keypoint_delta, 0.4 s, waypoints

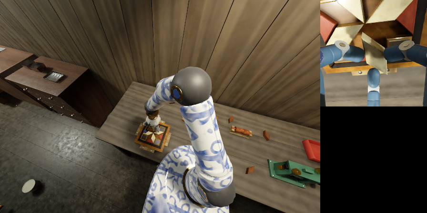R -42 729 323, 0 100 1, -56 -1 83, 29, tips 0 -22 132, 20 12 132, -20 12 132. Base. Camera 1583, 0 83 56, 100 0 0

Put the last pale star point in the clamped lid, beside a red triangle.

R496506495492500511508501486t500501500i498499499m501499499 B500500500
